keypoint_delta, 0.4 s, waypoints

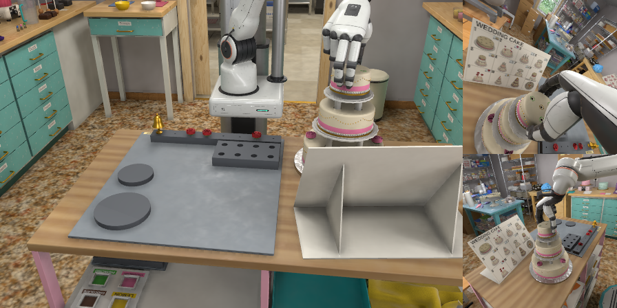R 315 403 1126, 0 100 0, -48 0 -88, 85, tips 21 12 177, 33 118 178, 9 118 178, -14 61 79, -31 59 72. Base. Camera 694, -1 50 87, 100 2 0

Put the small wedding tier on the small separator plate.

R500508500493500487507500514t500507500i500496500m501497500r500500500l501499501 B500500500
